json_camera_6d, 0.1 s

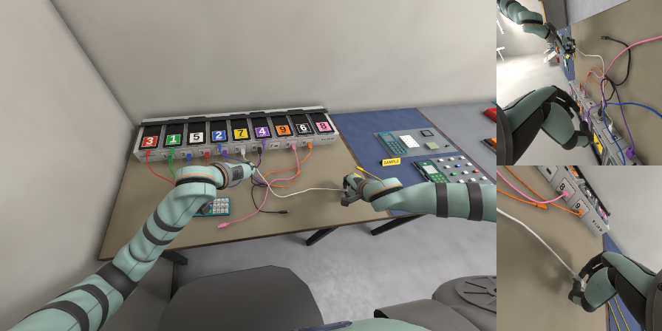R 341 95 622, 8 59 81, 11 -81 58, 0, tips 15 32 89, 15 53 90, 6 37 56. L -28 4 532, -12 -23 97, -99 10 -11, 12, tips 15 -22 90, 15 -56 91, 5 -37 63. Base. Head -9 46. Camera 1331, 2 -58 -82
{"right": {"position": [0.341, 0.095, 0.622], "rotation": [-0.990, -0.046, 0.130, 0.113, -0.809, 0.577], "gripper": 0.000, "thumb": [0.015, 0.032, 0.089], "index": [0.015, 0.053, 0.090], "middle": [0.006, 0.037, 0.056]}, "left": {"position": [-0.028, 0.004, 0.532], "rotation": [0.071, 0.969, 0.235, -0.990, 0.098, -0.105], "gripper": 0.012, "thumb": [0.015, -0.022, 0.090], "index": [0.015, -0.056, 0.091], "middle": [0.005, -0.037, 0.063]}, "base": [0.000, 0.000, 0.000], "head": [-0.149, 0.798]}

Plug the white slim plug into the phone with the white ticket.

{"right": {"position": [0.335, 0.073, 0.596], "rotation": [-0.990, -0.045, 0.130, 0.113, -0.808, 0.578], "gripper": 0.000, "thumb": [0.016, 0.037, 0.087], "index": [0.016, 0.048, 0.088], "middle": [0.006, 0.037, 0.054]}, "left": {"position": [-0.028, 0.004, 0.532], "rotation": [0.072, 0.969, 0.235, -0.990, 0.098, -0.105], "gripper": 0.012, "thumb": [0.014, -0.023, 0.090], "index": [0.015, -0.057, 0.091], "middle": [0.005, -0.036, 0.063]}, "base": [0.000, 0.000, 0.000], "head": [-0.149, 0.798]}
